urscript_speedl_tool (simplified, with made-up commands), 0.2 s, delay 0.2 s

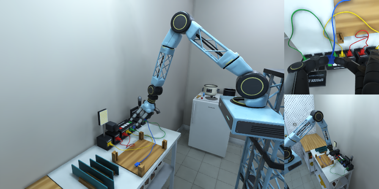R 23 544 1134, -26 94 20, -70 -4 -71, 14, tips 0 -20 158, 30 121 160, 0 17 160, -30 126 156. Camera 710, 0 28 96, 100 -1 0

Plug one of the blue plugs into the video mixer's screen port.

speedl(in_tool([-0.068, -0.001, 0.141, -0.11, -0.08, -0.31]), a=5)
rq_move(255)
set_thumb([0.000, 0.000, 0.000])
set_index([0.000, 0.000, 0.000])
set_middle([0.000, 0.000, 0.000])
set_ring([0.000, 0.000, 0.000])
